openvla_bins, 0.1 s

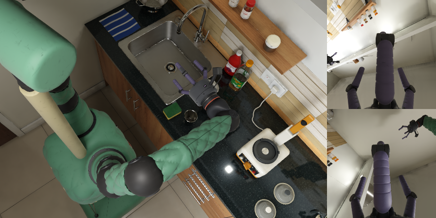R 63 -142 1030, -58 -74 35, -81 50 -31, 102. L -395 -484 1061, 90 -32 28, -40 -87 29, 102. Camera 2508, 7 -39 -92

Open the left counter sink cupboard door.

127 131 135 128 128 128 255 127 131 136 128 128 128 255
